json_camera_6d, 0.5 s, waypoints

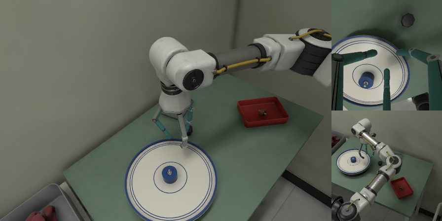R 42 86 693, 11 70 70, 97 8 -24, 50, tips 0 -31 200, 27 15 200, -27 16 200. Base. Camera 667, -11 -70 -71
{"arm": {"position": [0.042, 0.086, 0.693], "rotation": [0.223, -0.706, 0.672, 0.968, 0.080, -0.237], "gripper": 0.050, "thumb": [0.000, -0.031, 0.200], "index": [0.027, 0.015, 0.200], "middle": [-0.027, 0.016, 0.200]}, "base": [0.000, 0.000, 0.000]}

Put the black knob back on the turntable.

{"arm": {"position": [0.080, 0.046, 0.793], "rotation": [0.161, -0.717, 0.678, 0.980, 0.038, -0.193], "gripper": 0.050, "thumb": [0.000, -0.031, 0.200], "index": [0.028, 0.016, 0.200], "middle": [-0.027, 0.015, 0.200]}, "base": [0.000, 0.000, 0.000]}
